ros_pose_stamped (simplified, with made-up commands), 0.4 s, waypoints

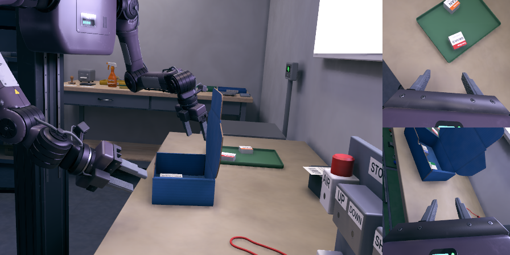R 503 -289 109, 48 76 -45, 67 2 74, 44. L 410 235 113, 14 37 -92, 94 -33 1, 78. Base. Camera 975 -979 408, -43 88 -20, 89 45 6
right_pose: {position: {x: 0.5030, y: -0.2891, z: 0.1093}, orientation: {x: -0.464, y: -0.714, z: -0.524, w: 0.008}}
right_gripper: {position: 0.0442}
left_pose: {position: {x: 0.4100, y: 0.2353, z: 0.1133}, orientation: {x: -0.798, y: -0.568, z: -0.169, w: 0.111}}
left_gripper: {position: 0.0778}
base: {forward: 0.0000, left: 0.0000, turn_left: 0.000}

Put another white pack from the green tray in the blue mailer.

right_pose: {position: {x: 0.5029, y: -0.2887, z: 0.1094}, orientation: {x: -0.464, y: -0.714, z: -0.524, w: 0.007}}
left_pose: {position: {x: 0.4227, y: 0.3452, z: 0.1064}, orientation: {x: -0.692, y: -0.696, z: -0.137, w: 0.130}}
base: {forward: 0.0000, left: -0.0001, turn_left: 0.000}
